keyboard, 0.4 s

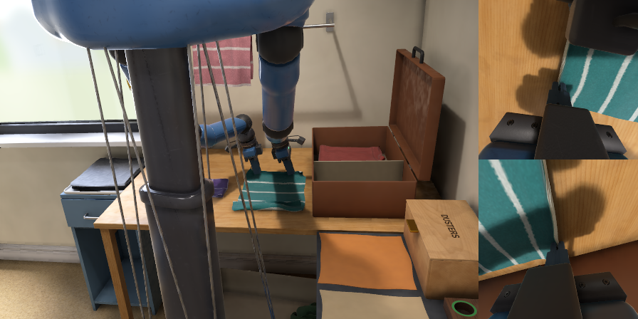R 160 715 1563, 28 96 7, 16 -12 98, 2. L 22 714 1592, 21 97 9, -16 12 -98, 3. Base. Camera 1516, -3 38 92, 100 8 0

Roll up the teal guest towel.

R> r2 w2 i1 L> r3 w2 i1
